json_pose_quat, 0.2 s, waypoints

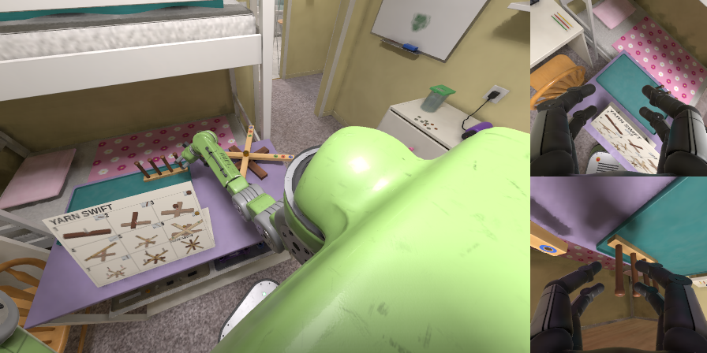R 767 -268 115, 68 19 -70, -27 96 0, 46, tips 18 -31 147, 18 31 147, -18 31 147, -18 -31 147. L 723 192 481, 57 0 -82, 20 -97 14, 65, tips 18 40 146, 18 -41 146, -18 -41 147, -18 41 146. Base. Head -50 52. Camera 83 -58 750, 39 -47 -79, -77 -64 0
{"right": {"position": [0.767, -0.268, 0.115], "rotation": [0.381, -0.124, 0.915, 0.053], "gripper": 0.046, "thumb": [0.018, -0.031, 0.147], "index": [0.018, 0.031, 0.147], "middle": [-0.018, 0.031, 0.147], "ring": [-0.018, -0.031, 0.147]}, "left": {"position": [0.723, 0.192, 0.481], "rotation": [0.039, 0.947, 0.119, 0.296], "gripper": 0.065, "thumb": [0.018, 0.040, 0.146], "index": [0.018, -0.041, 0.146], "middle": [-0.018, -0.041, 0.147], "ring": [-0.018, 0.041, 0.146]}, "base": [0.000, 0.000, 0.000], "head": [-0.876, 0.908]}

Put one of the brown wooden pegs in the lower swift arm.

{"right": {"position": [0.768, -0.268, 0.115]}, "left": {"thumb": [0.018, 0.041, 0.146]}}
